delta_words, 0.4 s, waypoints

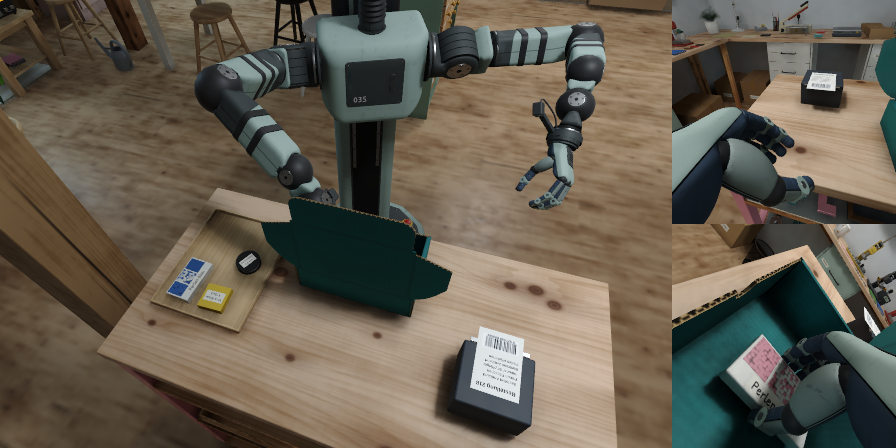R 20 747 484, -1 100 -1, 94 1 -34, 51, tips 13 7 104, 17 71 105, 3 71 105, -10 71 102. L 362 630 567, -68 70 -22, -31 0 95, 34, tips 12 -16 105, 18 -62 105, 4 -63 105, -10 -63 102. Base. Camera 773, -4 78 63, 100 5 0

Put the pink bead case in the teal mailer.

R down 9 tipaway 1 close 15t500519498i500490499m501494499r500496500 L right 0 close 1t500500500i500500500m500500500r500500500 B500499500
